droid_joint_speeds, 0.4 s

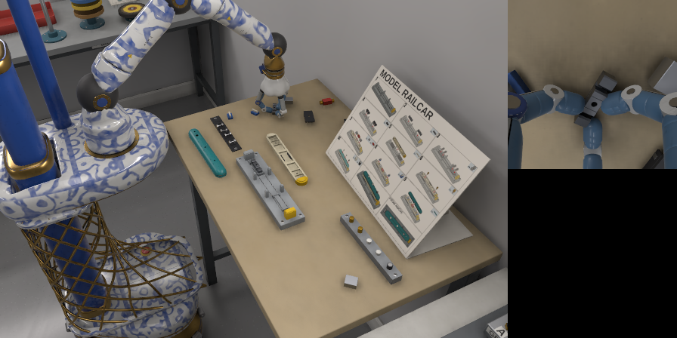R joints -2 43 -8 89 12 46 17, 588 -21 1, 4 6 -100, 87 -49 1, 17, tips 0 -16 134, 14 9 133, -15 9 133. Torso joints 541. Base. Camera 9 -1216 950, 28 69 -67, 91 -41 -3

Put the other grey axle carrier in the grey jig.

[0.00, 0.00, 0.00, 0.00, 0.00, 0.00, 0.00, 1.00, 0.000, -0.002, -0.005, -0.002, -0.001, -0.006, 0.002, 0.000, -0.005, 0.000, 0.000, 0.000, 0.000]
